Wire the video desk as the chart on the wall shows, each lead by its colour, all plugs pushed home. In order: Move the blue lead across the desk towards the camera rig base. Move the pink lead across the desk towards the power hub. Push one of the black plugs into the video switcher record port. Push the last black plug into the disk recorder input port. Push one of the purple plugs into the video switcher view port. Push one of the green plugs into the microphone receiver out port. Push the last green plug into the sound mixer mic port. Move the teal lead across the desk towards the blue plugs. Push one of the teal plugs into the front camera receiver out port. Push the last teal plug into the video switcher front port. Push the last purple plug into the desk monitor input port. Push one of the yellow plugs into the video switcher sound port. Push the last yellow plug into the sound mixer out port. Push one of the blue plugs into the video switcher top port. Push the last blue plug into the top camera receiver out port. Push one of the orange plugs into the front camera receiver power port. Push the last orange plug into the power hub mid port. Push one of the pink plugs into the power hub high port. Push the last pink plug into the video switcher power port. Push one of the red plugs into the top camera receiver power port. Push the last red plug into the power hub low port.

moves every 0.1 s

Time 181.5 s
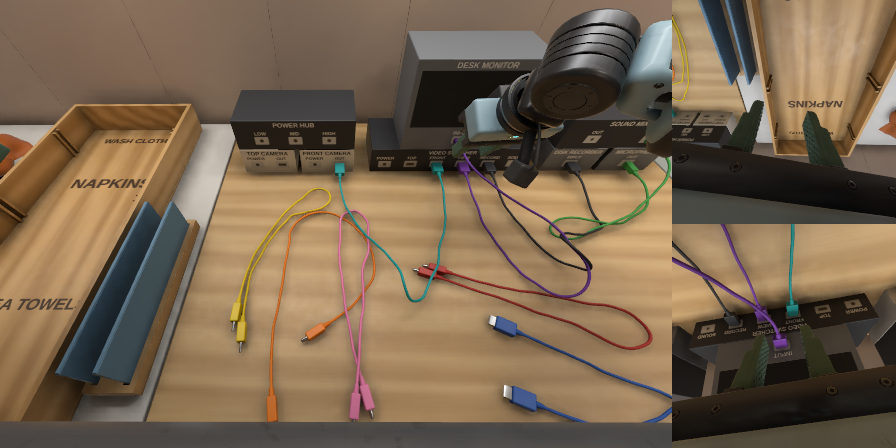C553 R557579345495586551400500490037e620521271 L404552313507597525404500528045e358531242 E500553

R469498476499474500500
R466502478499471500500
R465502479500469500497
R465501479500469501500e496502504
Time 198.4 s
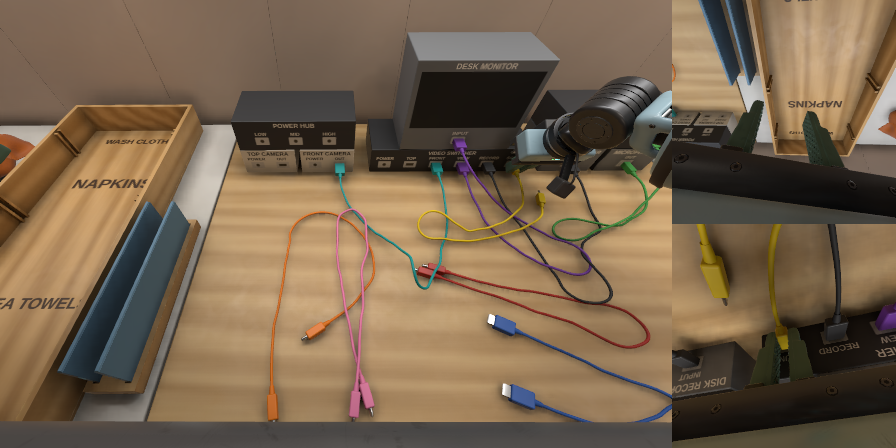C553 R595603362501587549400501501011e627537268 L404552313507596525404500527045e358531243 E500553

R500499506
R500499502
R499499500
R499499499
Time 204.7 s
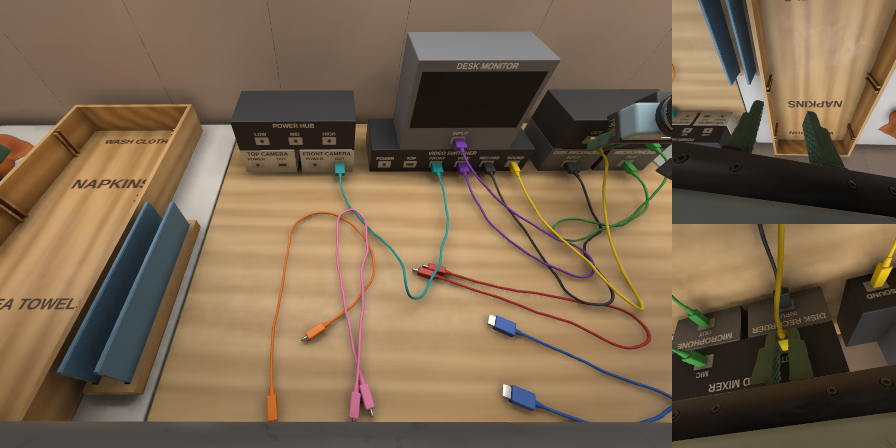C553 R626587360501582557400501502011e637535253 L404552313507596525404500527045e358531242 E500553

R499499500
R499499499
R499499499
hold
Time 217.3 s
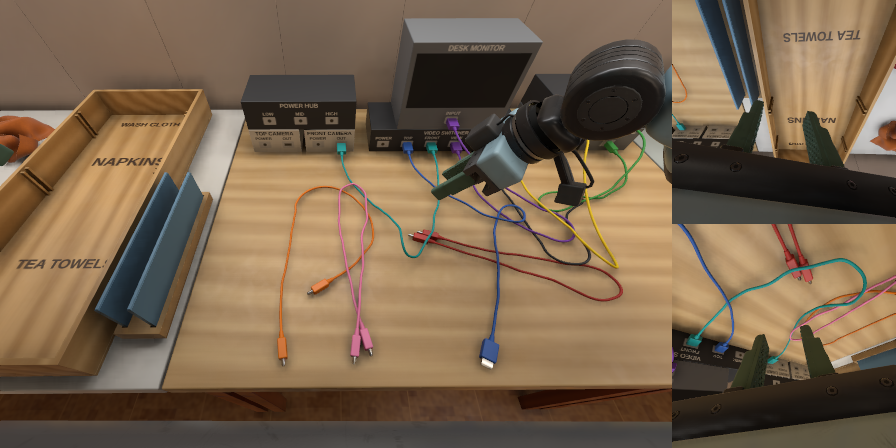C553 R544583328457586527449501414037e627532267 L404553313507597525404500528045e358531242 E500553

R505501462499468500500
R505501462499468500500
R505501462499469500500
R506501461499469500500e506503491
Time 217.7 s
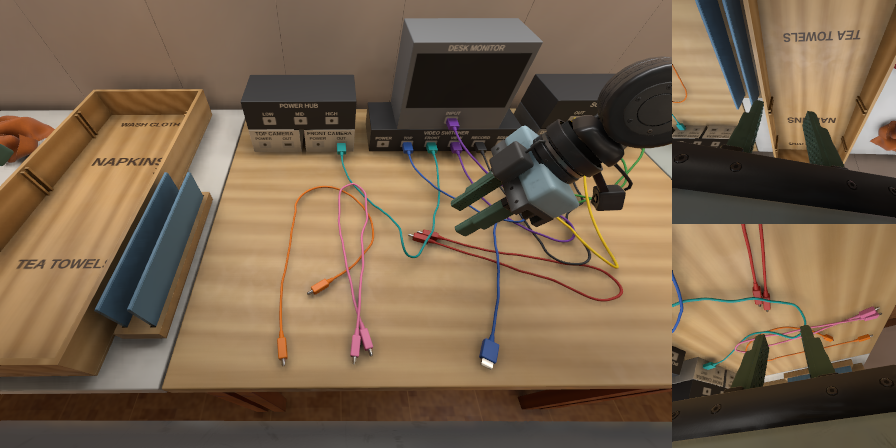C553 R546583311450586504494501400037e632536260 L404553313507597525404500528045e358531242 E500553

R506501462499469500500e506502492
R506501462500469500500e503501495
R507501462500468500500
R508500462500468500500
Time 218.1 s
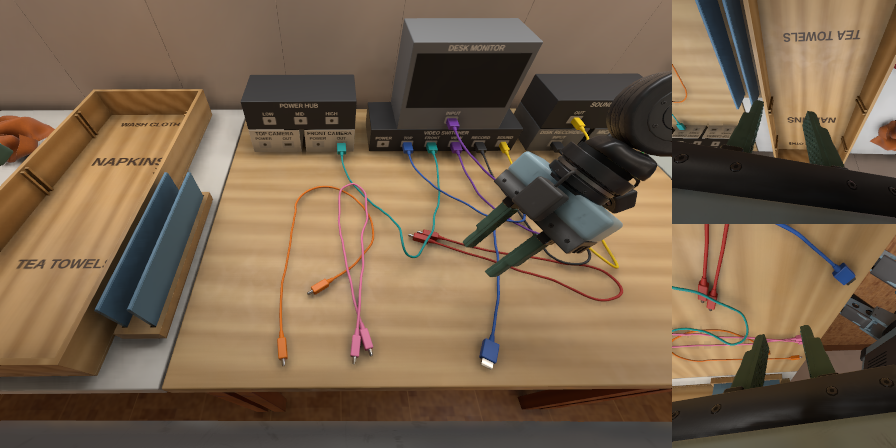C553 R549584294454586480540501408037e634536257 L404552313507597525404500527045e358531242 E500553

R508501463499469500500
R508501463499469500500
R508502464500470500500e498499502
R508504469500474500500
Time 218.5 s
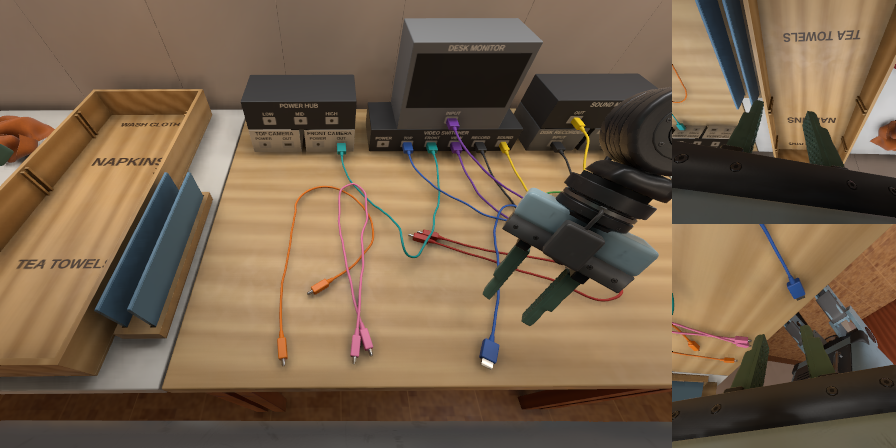C553 R552584280465586464573501432037e634537257 L404553313507597525404500528045e358531242 E500553

R507507476500479499500
R505513484500486499500
R502518493500494500500
R500516498
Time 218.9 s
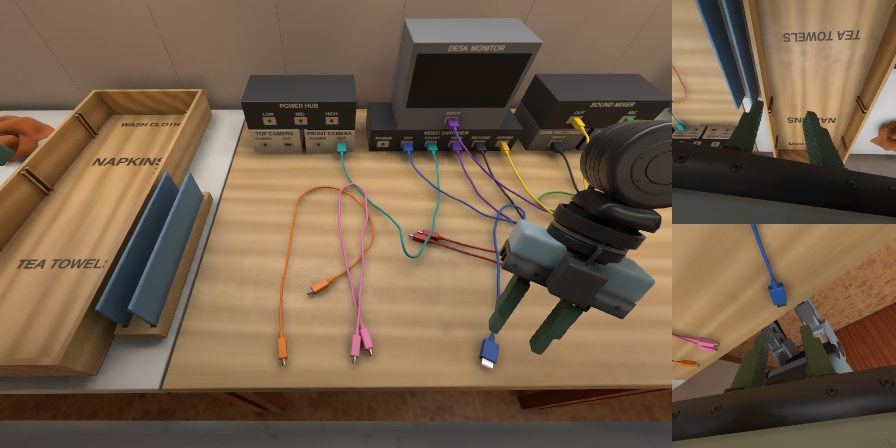C553 R554591272475587457586500450037e634540257 L404553313507597525404500528045e358531242 E500553

R500508500
hold
hold
R500508502500499500500
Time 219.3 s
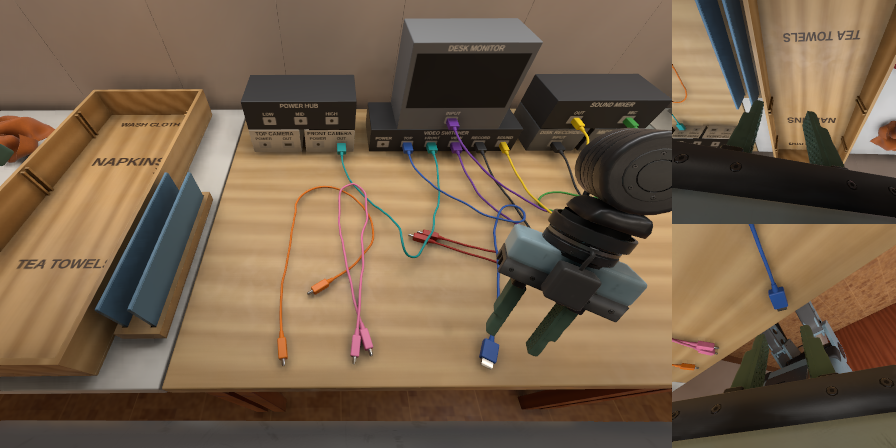C553 R554592273475587457586500450037e634540257 L404553313507597525404500527045e358531242 E500553

R501518503500498500500
R502525502500498500500e498506503
R502528502500498500500
R501525502
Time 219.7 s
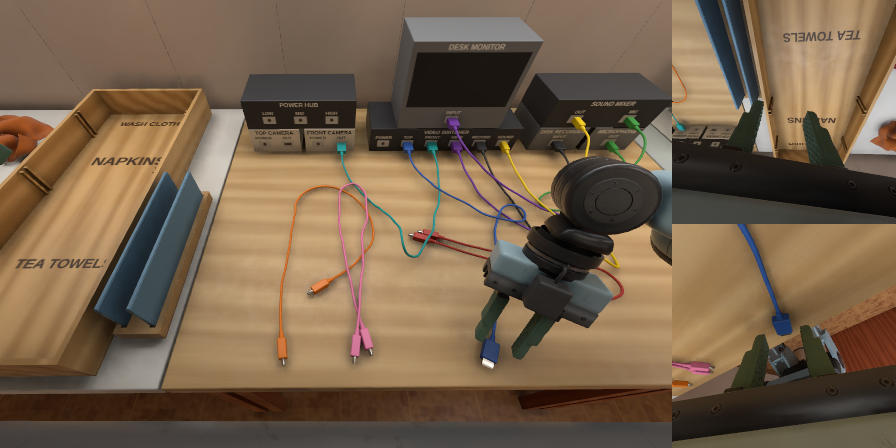C553 R555603273476586456588500452037e633543259 L404552313507597525404500527045e358531242 E500553

R500519500
R500510500
R500503500500500500463
hold
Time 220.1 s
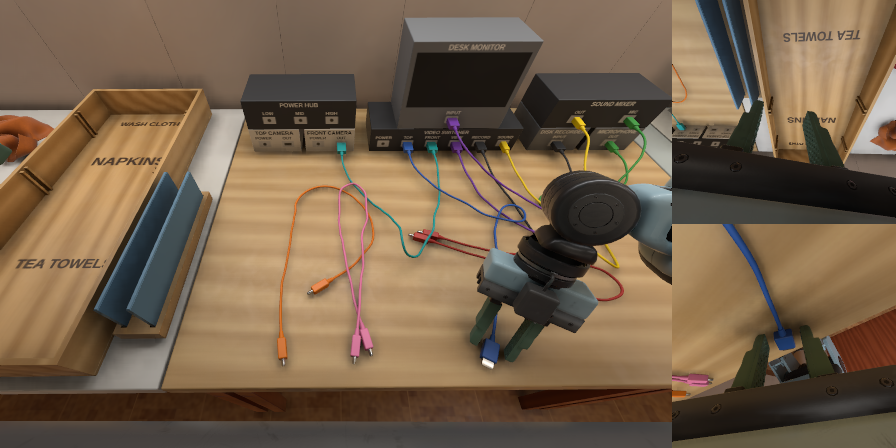C553 R555606274476586456588500452028e633545259 L404552313507597525404500527045e358531242 E500553

hold
hold
R500498500
R500489500
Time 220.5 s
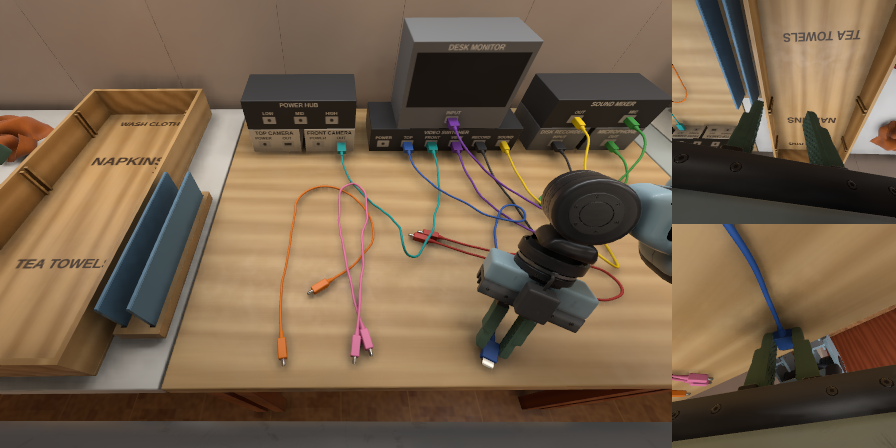C553 R555606273476586456588500452019e633545259 L404552313507597525404500528045e358531242 E500553

R500477500
R497463501500502500500
R494455504500505500500e499481501
R486460510500512500500e497482504
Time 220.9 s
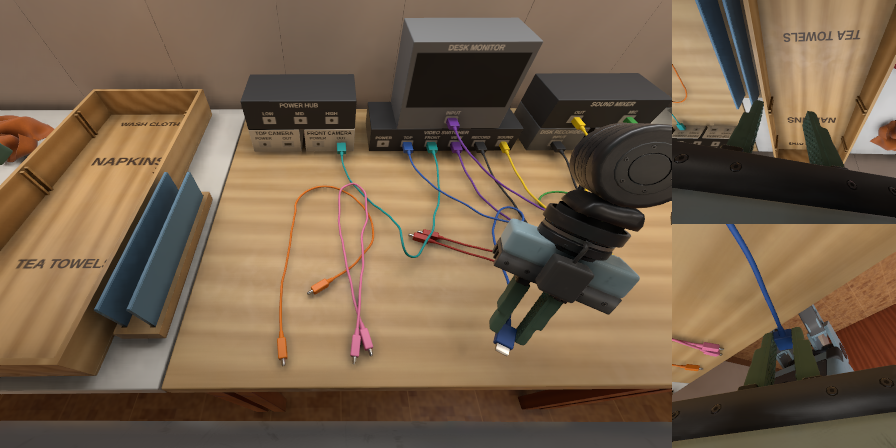C553 R553590275474587458585501447019e633540259 L404552313507597525404500527045e358531242 E500553

R477471515499519500500e493487509
R470484520499525500500
R465493524500529500500
R464498526501531500500
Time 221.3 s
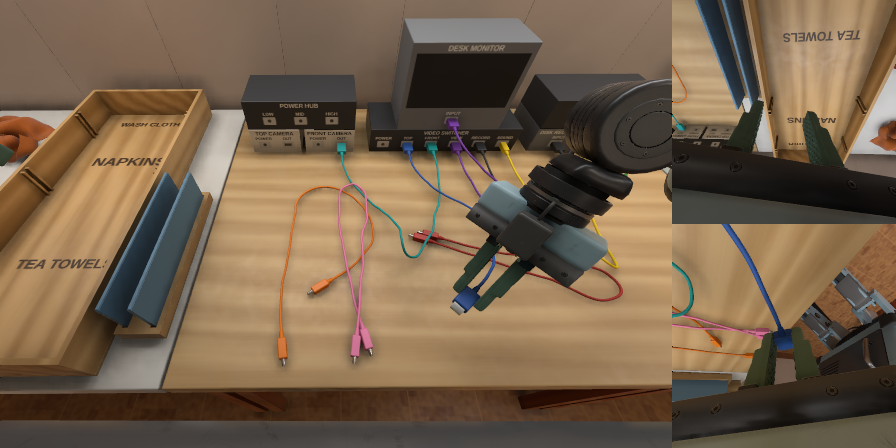C553 R539583284460587470559499419019e630536264 L404553313507597525404500527045e358531242 E500553

R464499527501532500500e487494515
R464499527501533501500e486492515
R464499527501533501500e483492517
R465499527500532500500e480488520
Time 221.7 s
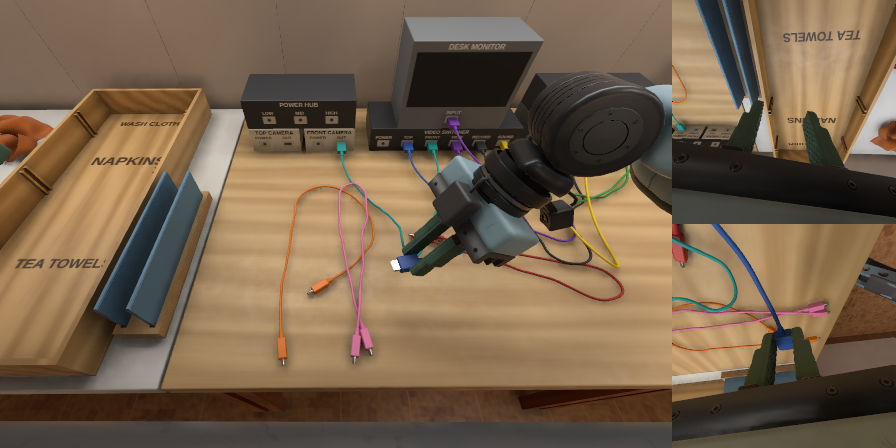C553 R524582296451587493513500401019e623533271 L404552313507597525404500527045e358531242 E500553

R465498527500532500500
R466498527501531500500
R467500527501531500500
R467499527501532500500
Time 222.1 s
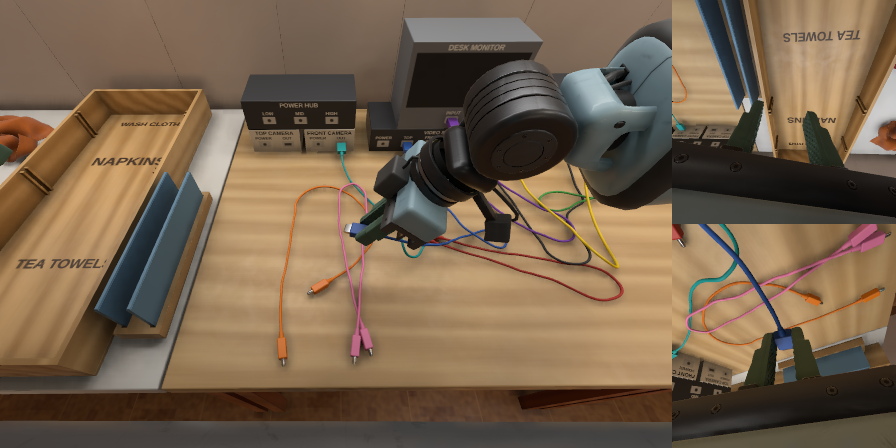C553 R509582308453587516467500406019e611527281 L404552313507597525404500527045e358531242 E500553

R468499527501532500500
R468498527501532500500
R469498526501532500500e450489519
R469499526501532500500e447488516
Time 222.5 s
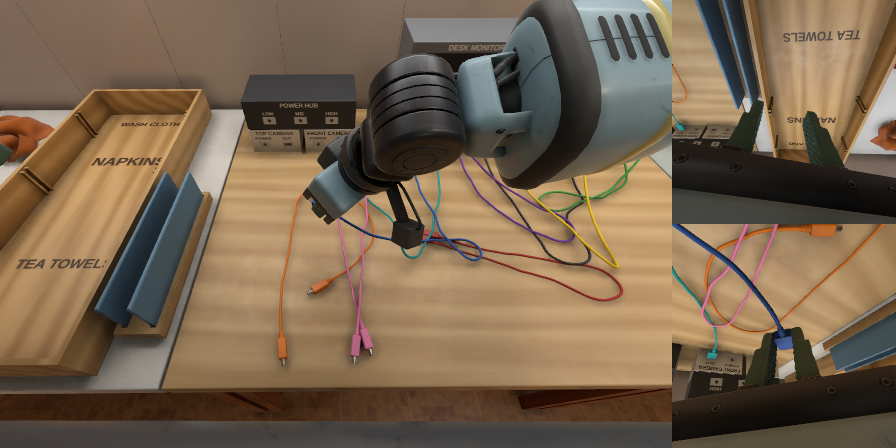C553 R495581320466587536427500432019e592523290 L404552313507597525404500527045e358531242 E500553

R469499526501532500500
R470499525500532500500
R470498524500532500500
R472499522501530499500e443499502
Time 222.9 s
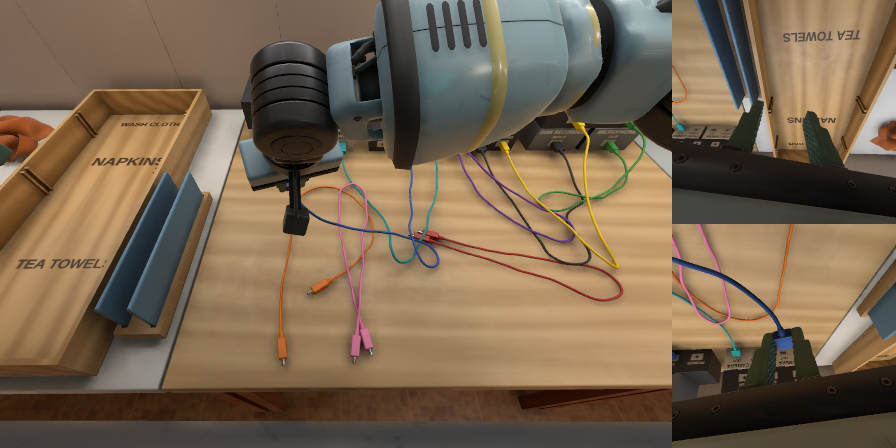C553 R484581329484587547405500468019e568521295 L404552313507597525404500527045e358531242 E500553

R474499520501527499500e445499498
R480498515501521500500
R488499509501514500500
R495500504500507500500
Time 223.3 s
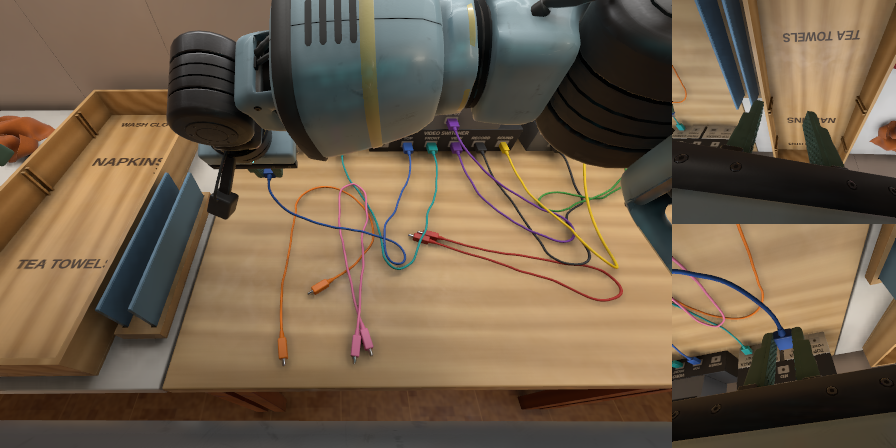C553 R475580336501587550400500501019e549521294 L404553313507597525404500527045e358531242 E500553

hold
hold
B501500500
R500500501 B510500500
B525500500
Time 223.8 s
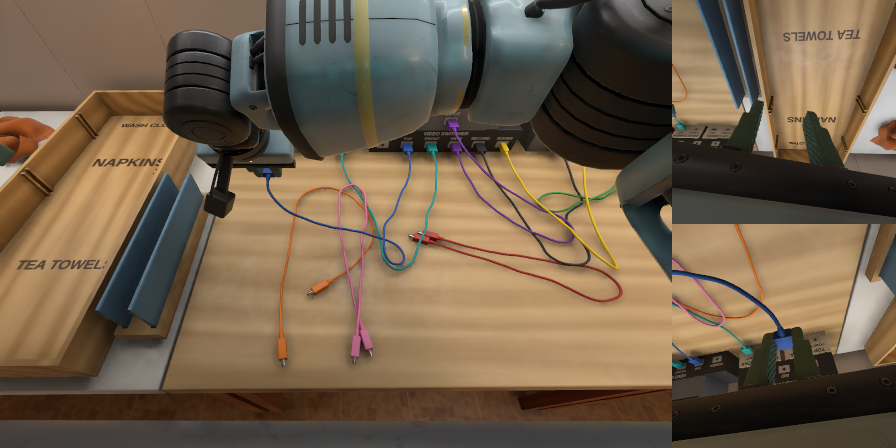C553 R475580337501586550400500501019e548522295 L404552313507596526404500527045e358532243 E500553

B537500500
B538500499
B530500499
hold
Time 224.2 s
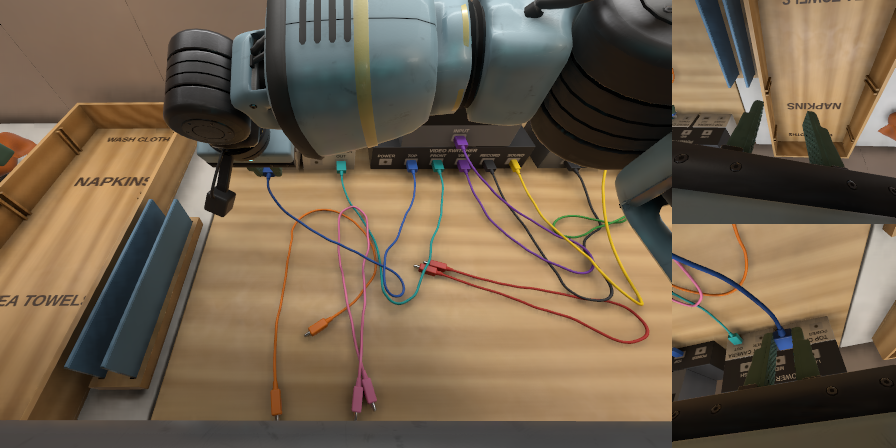C554 R475581336501587549400500501019e548521292 L404553313507597525404500528045e358531241 E500553

hold
hold
R499506503 B501500500
R499516511
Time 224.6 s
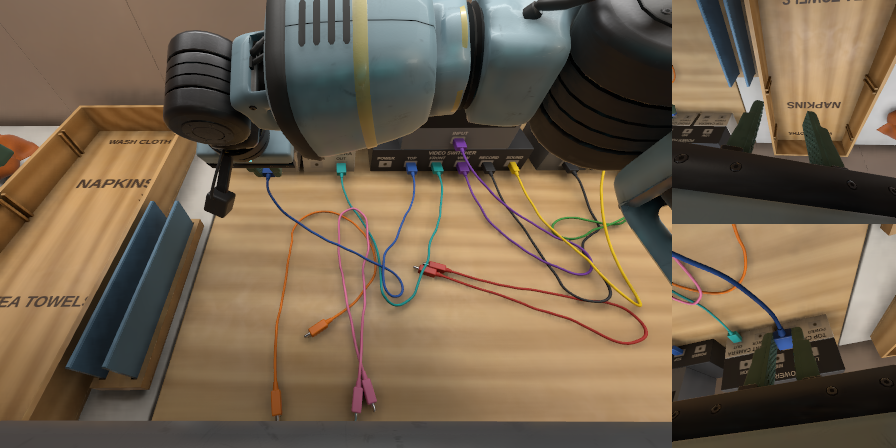C553 R474581338501586550400500501019e548522295 L404552313507596525404500527045e358531243 E500553

R498526516
R497529516501500501500
R497529517
R497527519
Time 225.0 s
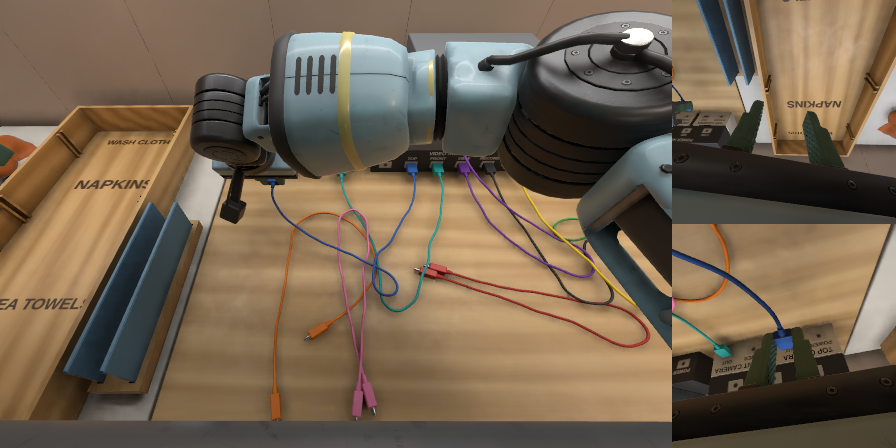C553 R473593344501586550400500501019e545531295 L404553313507596525404500527045e358531242 E500553

R498522517e492513499
R500514513
R500506506
hold
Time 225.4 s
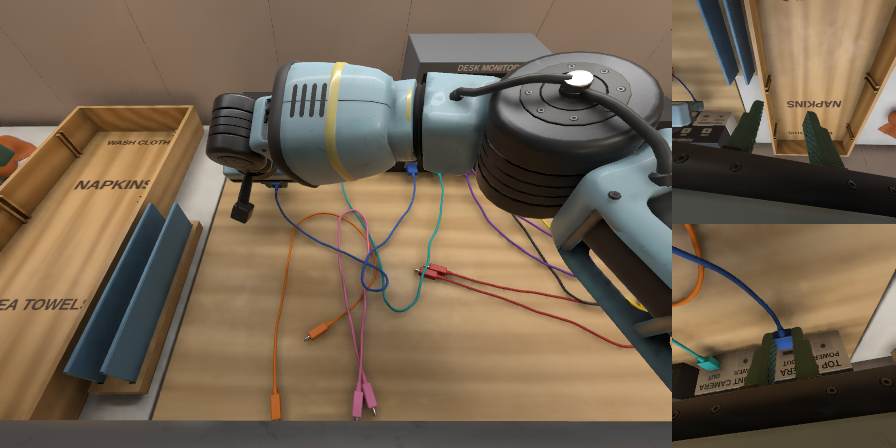C553 R473600350500586550400500501019e542536295 L404553313507597525404500527045e358531242 E500553

R500500500
hold
R500500502
R502503508501500500500
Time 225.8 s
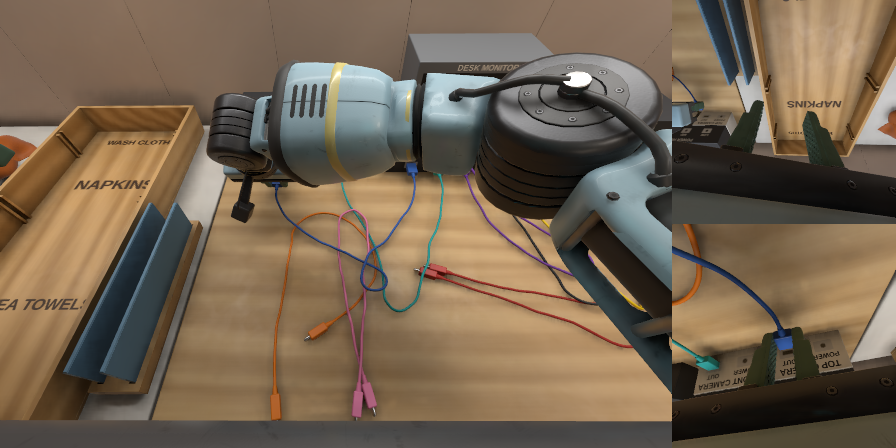C553 R473600351500586551400500501019e542536295 L404553313507597525404500527045e358531242 E500553

R503506515
R503506518
R502504518501500500500
R501502515
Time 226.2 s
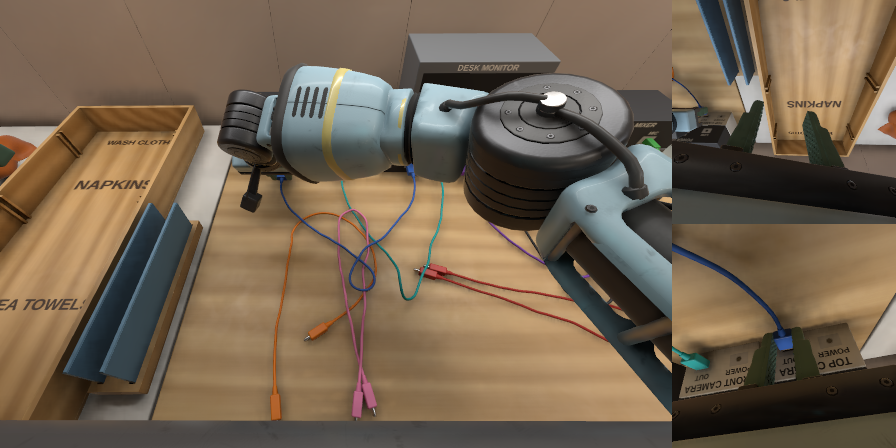C553 R475603358501586552400500501019e541539294 L404553313507597525404500527045e358531242 E500553

R500501512
R500500512
R500500515
R500500514
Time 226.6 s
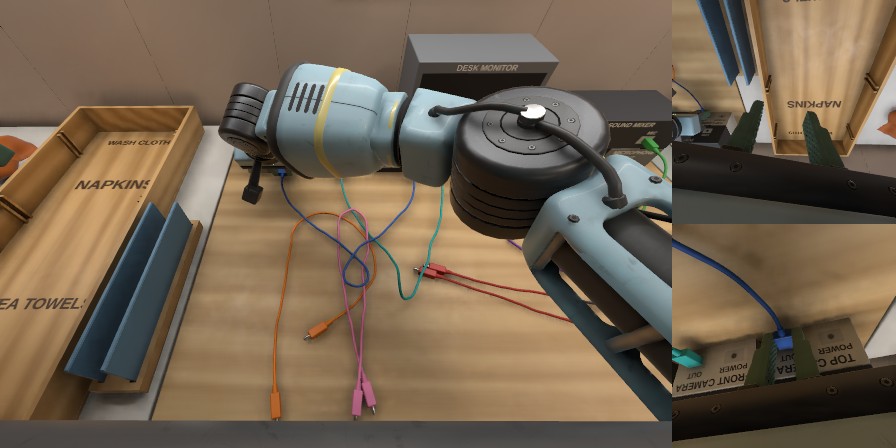C553 R474603361501587550400501501019e538541294 L404553313507596525404500527045e358531242 E500553

hold
hold
hold
R500500506
R500500502
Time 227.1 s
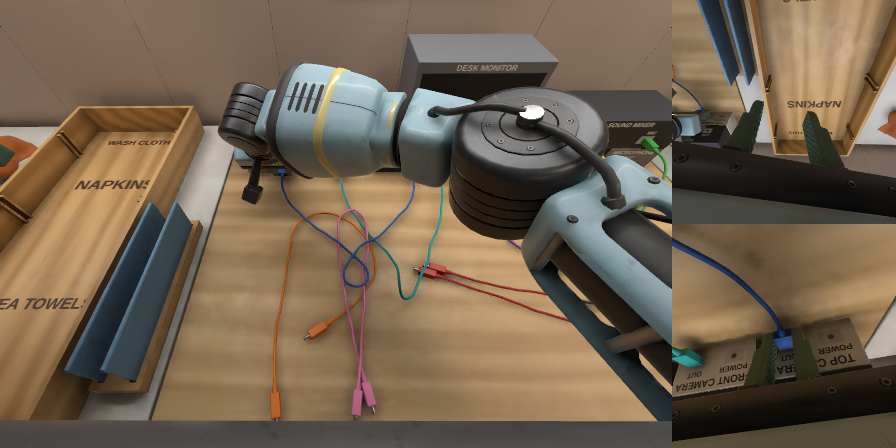C553 R474603361501586550400501501019e538541294 L404553313507596525404500527045e358531242 E500553

R500500500
R500500499
hold
hold
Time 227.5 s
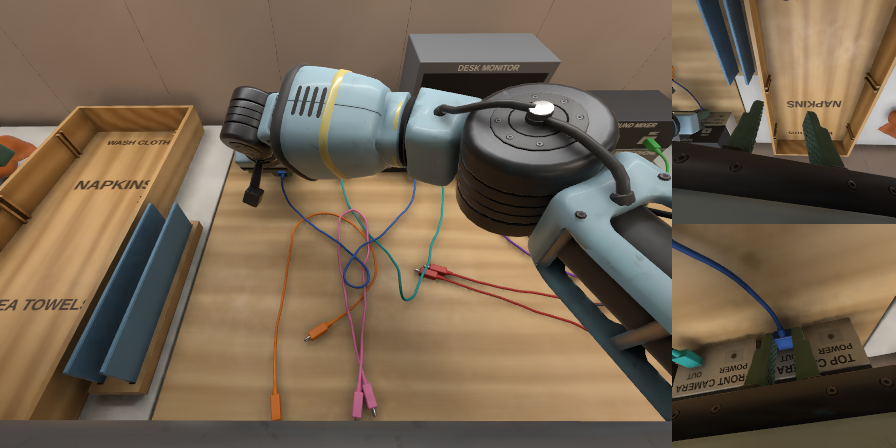C553 R475603361501585552400500501019e539541294 L404553313507597525404500527045e358531242 E500553

R500500499500500500518
hold
hold
hold
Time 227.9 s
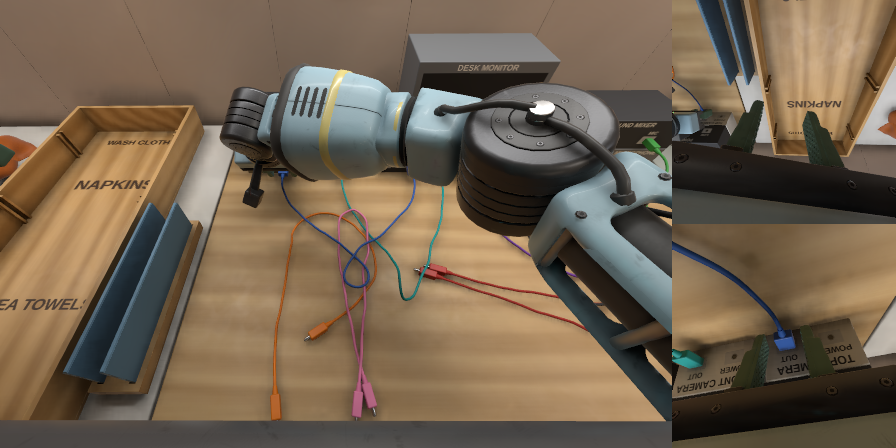C553 R475603360500585552400500501037e539541294 L404553313507597525404500527045e358531242 E500553

R500498499e500495500
R500491494e503489501
R500481487
R500470479500499500500
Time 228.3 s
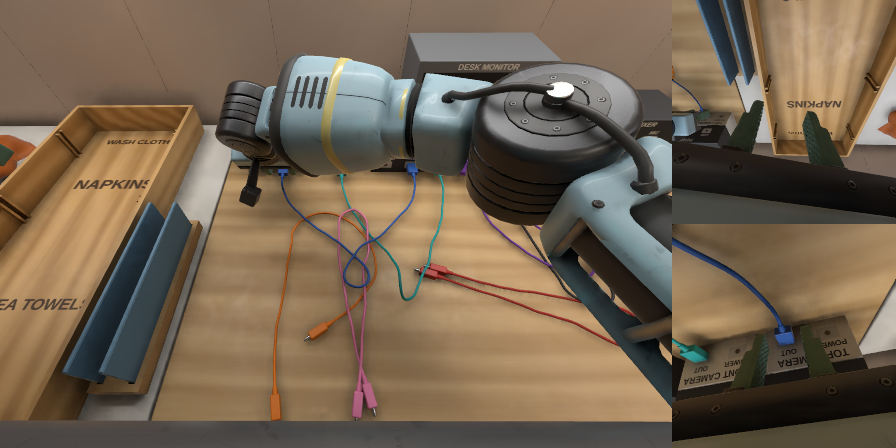C553 R475598357500585552400500501037e541536294 L404553313507597525404500527045e358531242 E500553

R501463472500498500500
R503466468499492499500e523471501 Le500500500
R504474466499485499500e529475501
R505485467499478500500e536485502
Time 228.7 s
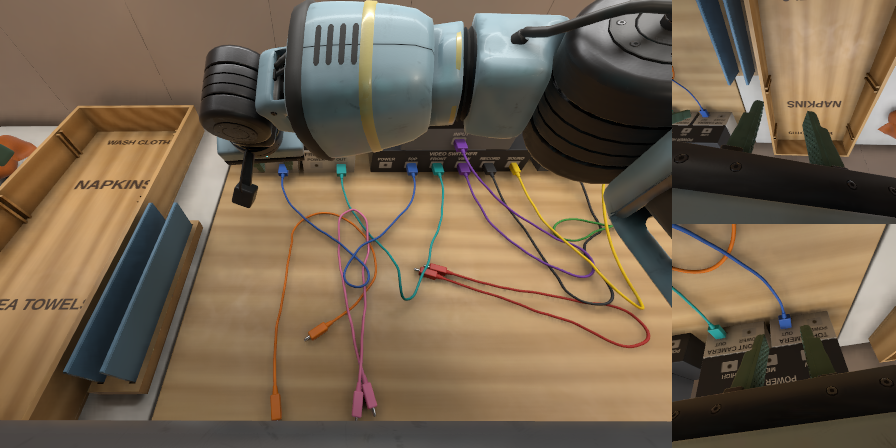C553 R475585344494585552401500489037e551525295 L404553313507597525404500528045e358532242 E500553

R507495468499472500497e539492502
R508500469499469500500
R508501468499469500500
R508502467499469500500
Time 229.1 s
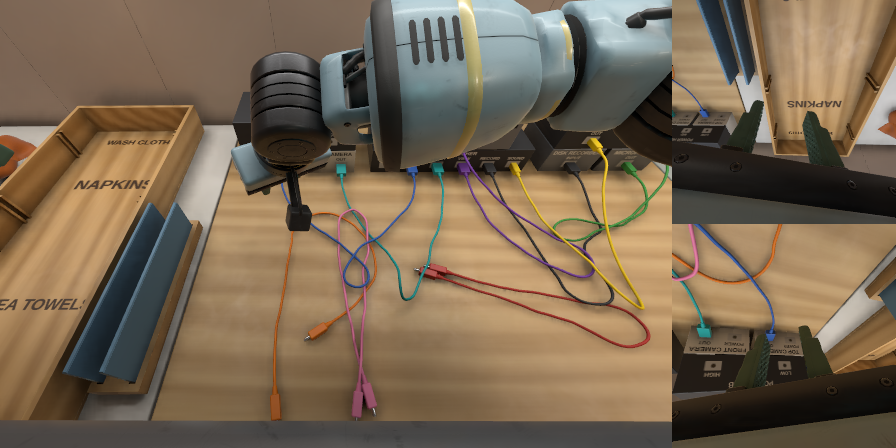C553 R478583330473586544415500447034e568523295 L404553313507597525404500528045e358531242 E500553

R508502467499469500497e533502497
R509501467499468500500
R509501467500468500500
R509501466500468500500
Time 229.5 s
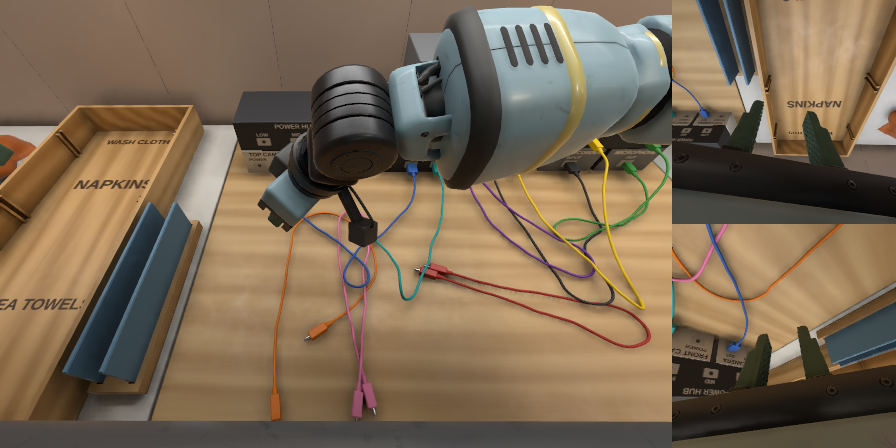C553 R482583317458586529444500417031e582525294 L404553313507597525404500528045e358531242 E500553

R510501466499469499500
R511501466499469499500e519507496
R511501466499469500500e516507497
R511501466499469500500
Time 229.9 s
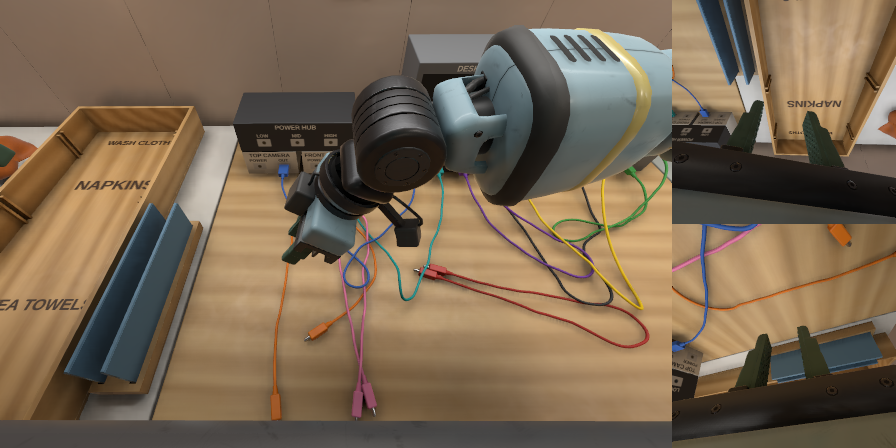C553 R486584300449586504493500400031e590528292 L404553313507597525404500528045e358531242 E500553

R512501466500468500500
R512500467500469500500
R512503468500471499500
R510506474500476499500e499509501
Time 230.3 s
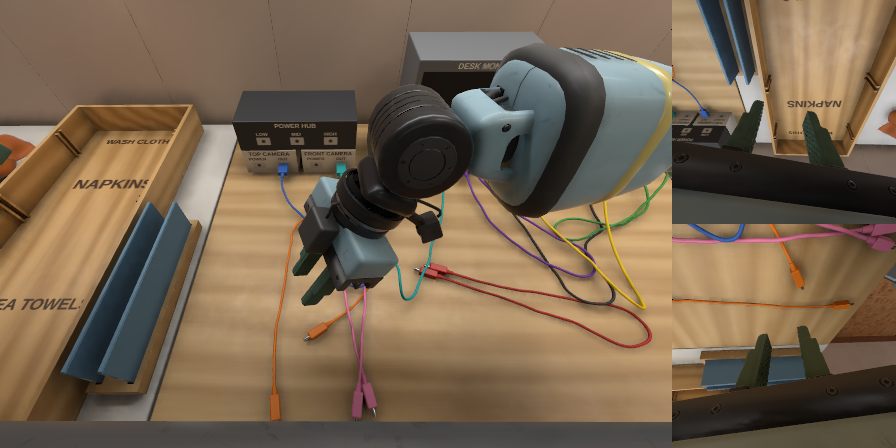C553 R492584285454587481538500408031e594533291 L404552313507597525404500528045e358531242 E500553

R507511481500482500500e498509501
R504517490500490500500e498510501
R502519496e500509500
R500512500
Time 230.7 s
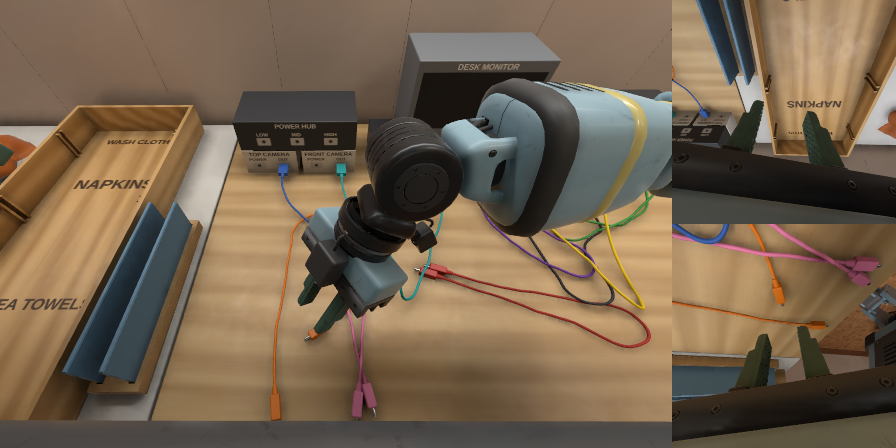C553 R494591280458587474554501416031e593538292 L404553313507597525404500527045e358532242 E500553

R500504500500500500500
hold
hold
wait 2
R500500501
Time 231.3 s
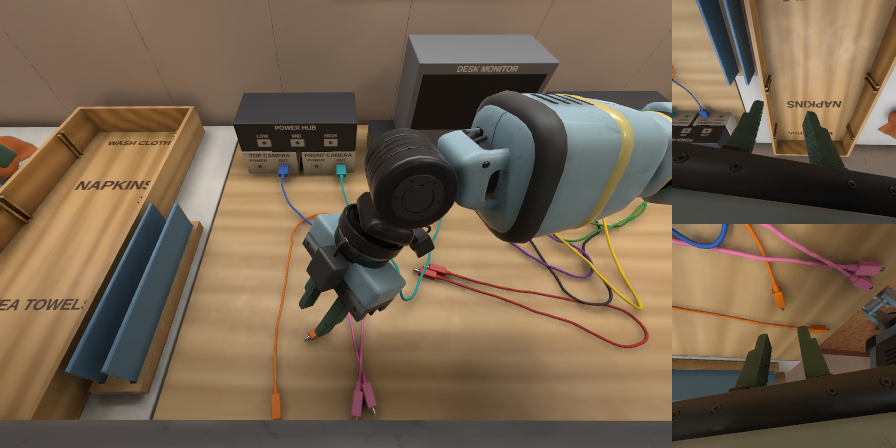C553 R494593280458587474554500416031e593539292 L404553313507597525404500527045e358532242 E500553

hold
R500500501
hold
hold
hold
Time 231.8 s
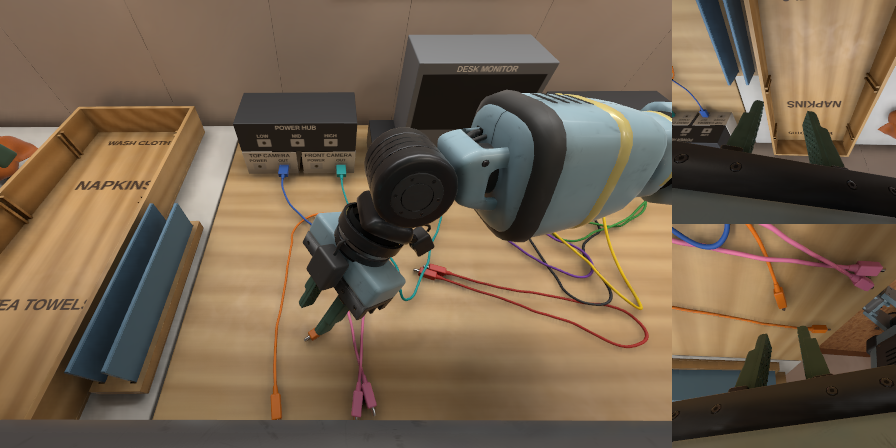C553 R494593281458587474554501416031e593539292 L404553313507597525404500527045e358532242 E500553

R501508500
R502517501
R503525502500499500500
R503529502
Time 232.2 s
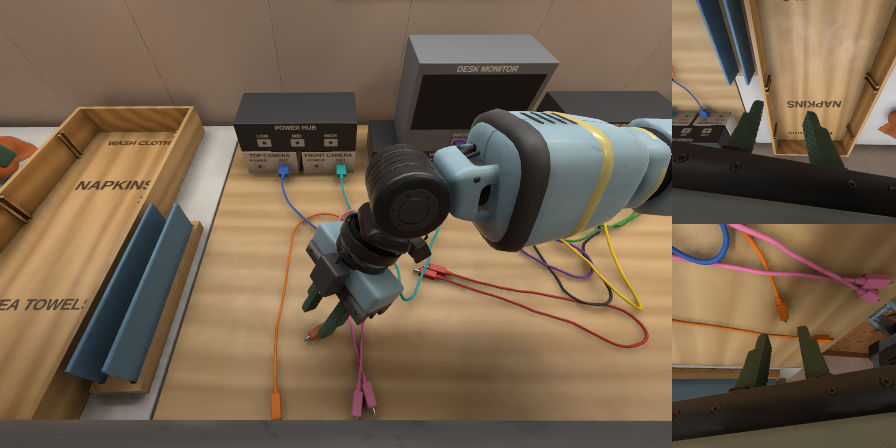C553 R494599281458587473554501416031e594543292 L404553313507597525404500527045e358532242 E500553

R502526501
R501518500e501508500
R500509500e499502501
R500503500500500500469e498498501
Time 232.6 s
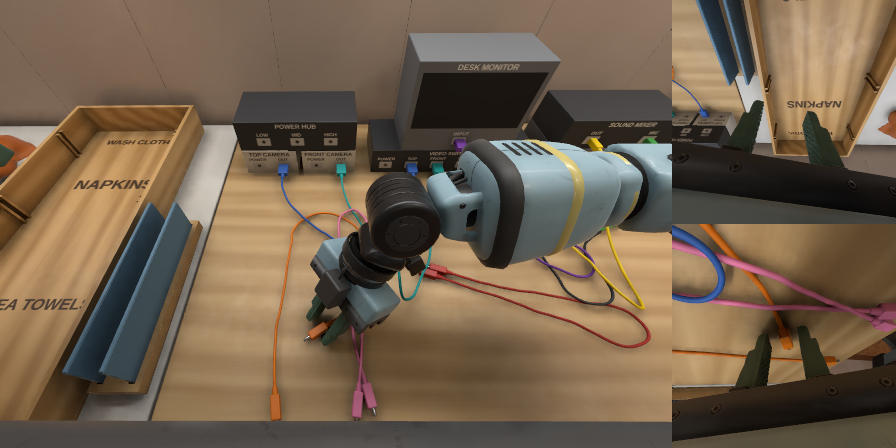C553 R495607281458587473554500416031e594547291 L404553313507597525404500527045e358531242 E500553

Re500499500
hold
hold
R500498500
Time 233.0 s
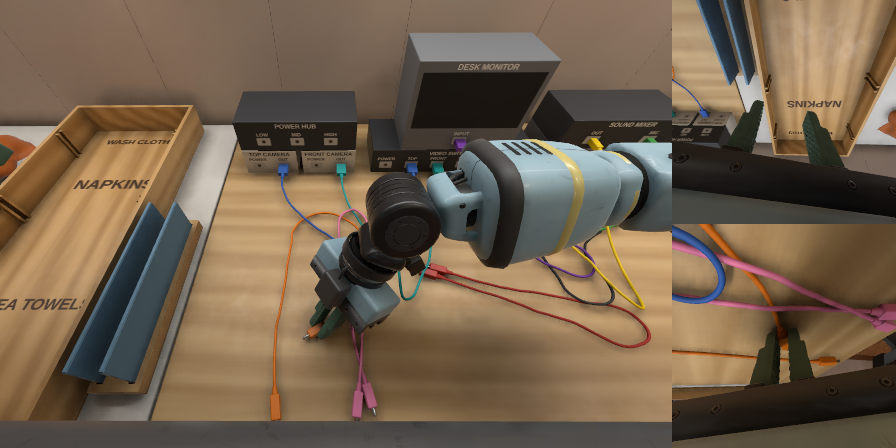C553 R495607281458587473554501416011e594547291 L404552313507597525404500527045e358531242 E500553

R500489500
R500478500
R500465502500502500500
R499457504500504500500e503475499
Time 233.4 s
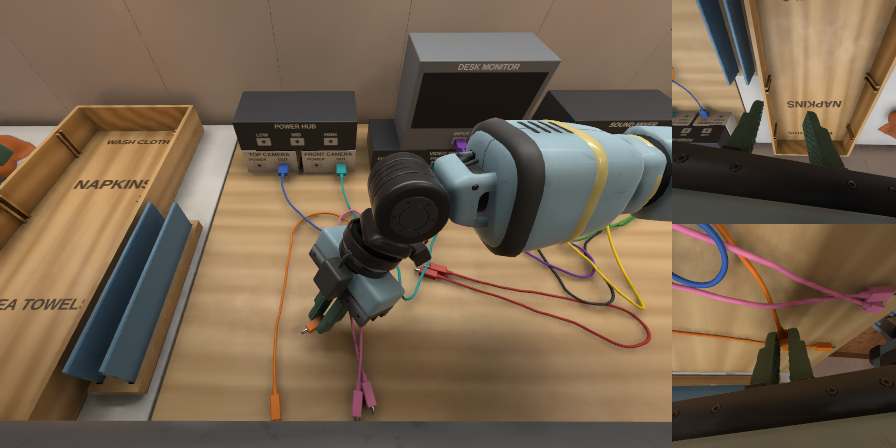C553 R495597282457587474553501415011e594542291 L404553313507597525404500528045e358531242 E500553

R498460509499510500500e503474498
R496471515499517500500
R495484522500524500500
R495494527500528500500
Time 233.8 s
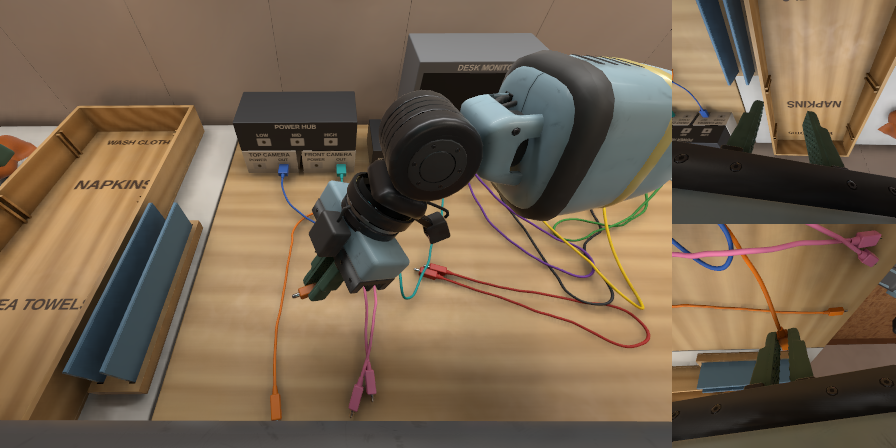C553 R493585288452587484531500405011e596533290 L404553313507597525404500527045e358531242 E500553

R495499529500530500500
R496500530500531500500e496486500
R496500530501531500500e492485501
R496500529501531500500e489488502
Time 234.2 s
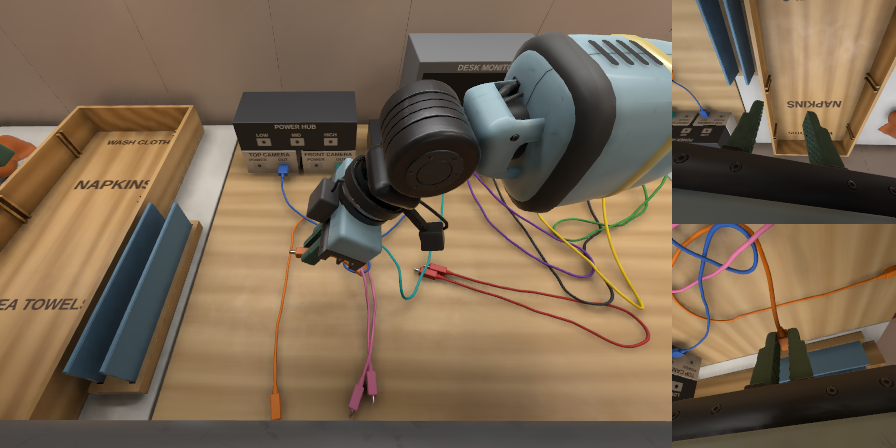C553 R492585301450586507485500401011e595528290 L404553313507597525404500527045e358532242 E500553

R496500528500531500500e488490503
R497500529500531500500e485492504
R498499529500531500500e482491504
R498500528500531500500e480494505
